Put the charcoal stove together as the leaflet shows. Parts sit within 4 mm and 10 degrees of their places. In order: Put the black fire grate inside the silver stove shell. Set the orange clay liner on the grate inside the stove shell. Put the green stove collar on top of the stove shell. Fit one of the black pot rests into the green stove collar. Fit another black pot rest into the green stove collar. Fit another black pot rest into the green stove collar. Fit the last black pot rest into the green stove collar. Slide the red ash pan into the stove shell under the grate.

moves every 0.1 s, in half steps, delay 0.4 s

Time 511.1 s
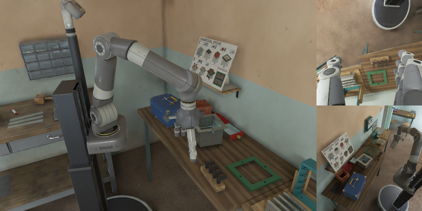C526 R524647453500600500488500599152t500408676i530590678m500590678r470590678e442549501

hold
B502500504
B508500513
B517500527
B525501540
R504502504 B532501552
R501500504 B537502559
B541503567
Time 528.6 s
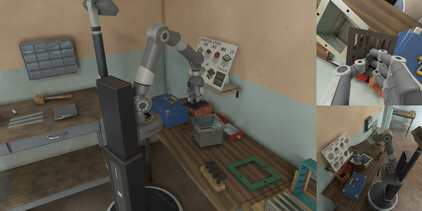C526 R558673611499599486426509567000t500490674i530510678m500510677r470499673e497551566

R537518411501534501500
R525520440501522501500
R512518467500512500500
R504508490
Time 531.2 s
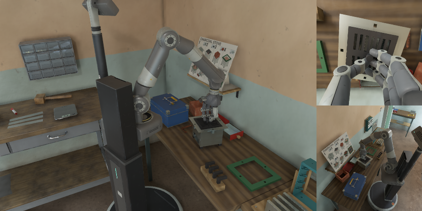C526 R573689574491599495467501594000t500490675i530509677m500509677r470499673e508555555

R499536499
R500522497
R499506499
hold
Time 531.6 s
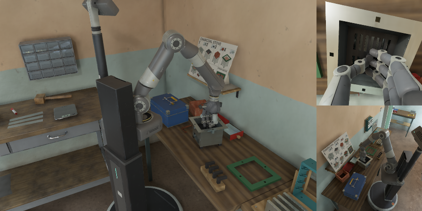C526 R574701574490599495467501594000t500490675i530509677m500509677r470499673e516559556

hold
R499498501t500508497i500490496m500494498
R500500503t500501500i500499500m500499500
Rt500498500i500502500m500502500r500502500
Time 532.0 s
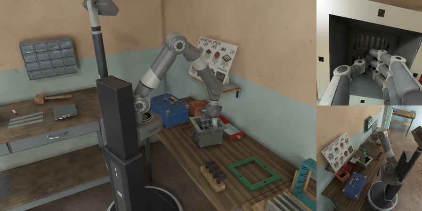C526 R574706574491599495467501594000t500490675i530509677m500509677r470499673e520562557

R499498501t500497500i500503500m500503500r500503501
Rt500496499i500503499m500504499r500505500
Rt500493500i500506499m500507500r500510502
Rt500492500i500506499r500513503
Rt500492501i500505500r500512504
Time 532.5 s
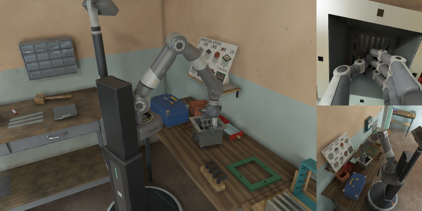C526 R574706574491599495467501594000t500488675i530511678m500510678r470500673e520562557

Rt500497501i500502501m500502501r500509503
R500498500r500506502
R499482501r500506502
R499464501r500506502
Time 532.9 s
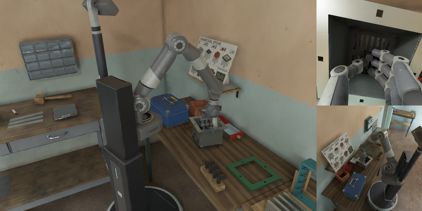C526 R573706574490599495467501594011t500482675i530516677m500516677r470509675e520562557

R499444501r500506502
R501430501t500496500i500504500m500504500r500506500
R500418506500500500500t500493500i500507500m500507500r500506500
R496416513501500499500t500496500i500504500m500504500r500502499
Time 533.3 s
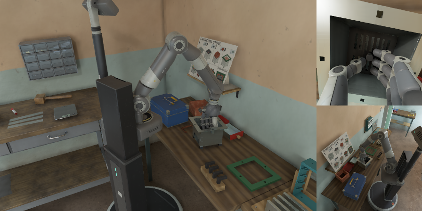C526 R573705574490599495467501595016t500479676i530519678m500518678r470516677e519561557

R489434540503502494500t500490500i500510500m500510500r500508500
R482456567504504490500t500484500i500516500m500516500r500516500
R478478588506506489500t500476500i500522500m500522500r500522500
R474490595507506487500t500473500i500525500m500525500r500525500
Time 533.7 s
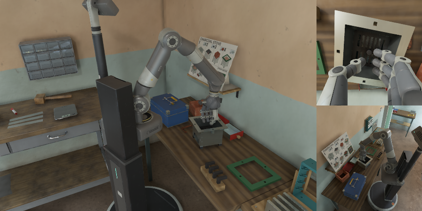C526 R573690575491599495467501594021t500476676i530521678m500521678r470523678e509555556

R474498595507506484500t500471500i500528500m500528500r500528500
R474502598507506484500t500472500i500528500m500529500r500528500
R473508599506506486500t500472500i500528500m500525500r500524500
R473510596507508484500t500469499i500528499m500524500r500523500
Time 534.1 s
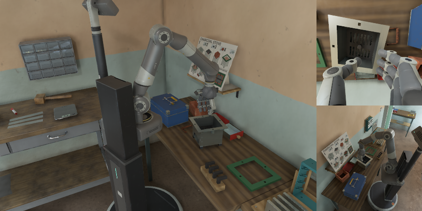C526 R570679588498600499470501595051t500462676i530537678m500536678r470537679e499551558

R473510596507508484500t500480500i500517500m500521499r500521499
R473510596507506484500
R474514598507506484500t500495499i500504500r500507499
R475518596506506486500t500496499
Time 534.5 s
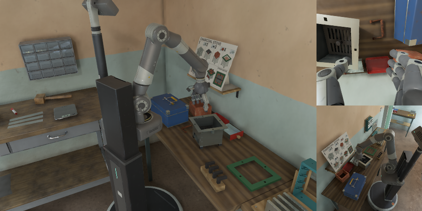C526 R565679610509600503475500597116t500430677i530570679m500570679r470569679e495550563

R477520595504504484500t500497499
R480524595506504483500
R484530593506502483500
R489536591504500484500
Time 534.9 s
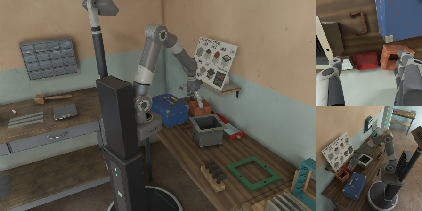C526 R559682631521598506480498598152t500410677i530588679m500590678r470590678e494551571

R508546583501498484500
R530552575501496484500
R553550558501494487500
R567540538500496492500
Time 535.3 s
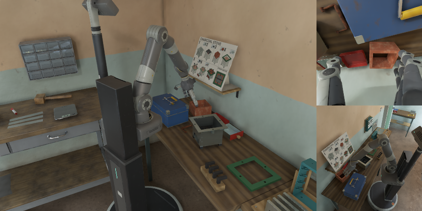C526 R555688653533594508483498599152t500407676i530590678m500591678r470591678e495555585

R561526521500498494500
R545514508
R524504501500498497500
R508500500
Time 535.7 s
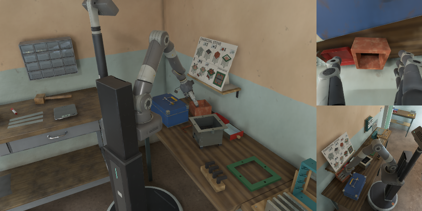C526 R560698669542590509480499598152t500407676i530590678m500591678r470591678e498565602

hold
hold
hold
hold
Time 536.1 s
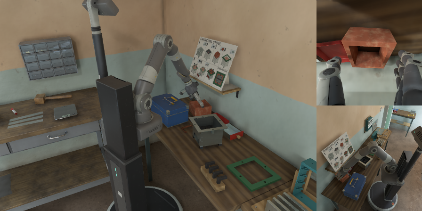C526 R570702673544589509479500598152t500407676i530590678m500591678r470591678e503571606

R501500499
hold
hold
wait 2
Ri500506497r500506498
